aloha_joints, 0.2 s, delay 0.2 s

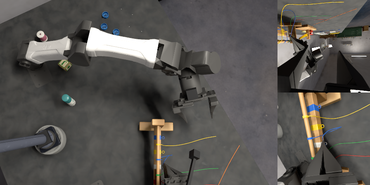R joints -17 5 115 79 64 100, 308 -260 100, -15 50 -85, 82 -42 -39, 0. L joints 38 56 36 41 35 -54, 467 -174 146, -18 -90 -40, 92 -30 26, 75. Camera 257 -182 985, 10 19 -98, 88 -47 0
[0.670, 0.977, 0.632, 0.723, 0.612, -0.944, 1.00, -0.305, 0.084, 2.003, 1.387, 1.123, 1.745, 0.00]

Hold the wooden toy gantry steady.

[0.670, 0.977, 0.632, 0.723, 0.612, -0.944, 1.00, -0.149, 0.056, 1.955, 1.382, 1.317, 1.782, 0.00]
